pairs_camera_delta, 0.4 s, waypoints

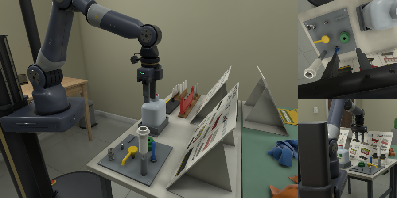R 4 -5 640, 0 93 36, 45 -33 83, 43. Camera 450, 0 -93 -35

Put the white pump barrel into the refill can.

position x=-20 y=+59 z=-132 rotation rx=-0.3 ry=+0.0 rz=+0.1
